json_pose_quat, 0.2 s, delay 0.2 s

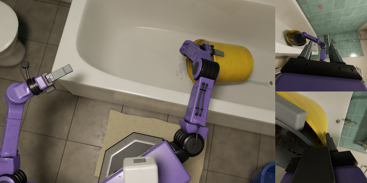R 331 -720 356, -51 -75 -43, -8 -46 88, 34. L 554 -5 759, -5 -100 -6, -35 -4 94, 55. Camera 168 -53 1715, 17 -13 -98, -55 -84 1
{"right": {"position": [0.331, -0.720, 0.356], "rotation": [0.491, 0.829, -0.171, -0.204], "gripper": 0.034}, "left": {"position": [0.554, -0.005, 0.759], "rotation": [0.677, 0.714, -0.145, 0.104], "gripper": 0.055}}

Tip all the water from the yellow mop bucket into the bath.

{"right": {"position": [0.331, -0.720, 0.361], "rotation": [0.506, 0.820, -0.171, -0.207], "gripper": 0.000}, "left": {"position": [0.553, -0.004, 0.759], "rotation": [0.678, 0.713, -0.145, 0.105]}}
